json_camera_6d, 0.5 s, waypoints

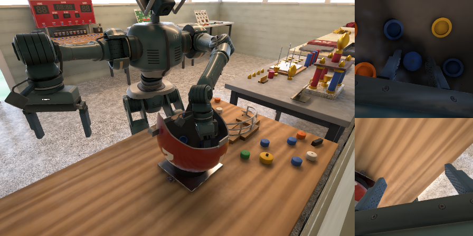R -294 37 520, -1 86 51, -100 3 -6, 110. L 103 121 711, 13 95 29, -7 -29 96, 46. Base. Camera 556, 0 -86 -51
{"right": {"position": [-0.294, 0.037, 0.520], "rotation": [0.069, 0.513, -0.856, -0.998, 0.027, -0.065], "gripper": 0.110}, "left": {"position": [0.103, 0.121, 0.711], "rotation": [-0.989, 0.146, -0.025, -0.066, -0.285, 0.956], "gripper": 0.046}, "base": [0.000, 0.000, 0.000]}

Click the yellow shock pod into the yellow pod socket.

{"right": {"position": [-0.294, 0.037, 0.521], "rotation": [0.069, 0.513, -0.856, -0.998, 0.028, -0.064], "gripper": 0.110}, "left": {"position": [0.116, 0.019, 0.660], "rotation": [-0.917, 0.136, -0.375, -0.399, -0.293, 0.869], "gripper": 0.068}, "base": [0.000, 0.000, 0.000]}
